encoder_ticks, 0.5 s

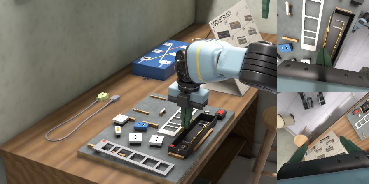R joints 163 -4 -73 65 -61 115 -99, 429 61 324, 0 0 -100, 0 100 0, 110. L joints 66 126 -36 124 114 -69 130, 335 507 64, 5 0 -100, -87 -50 -4, 0. Torso joints 232. Base. Camera -618 1252 733, 77 -47 -42, -52 -85 0
3903,2008,1215,2789,1357,3359,918,110,2801,3477,1634,3461,3348,1263,3532,0,232,0,0,2048

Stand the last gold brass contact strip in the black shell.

3904,2007,1216,2788,1357,3360,919,110,2788,3470,1628,3465,3340,1259,3533,0,232,0,0,2048
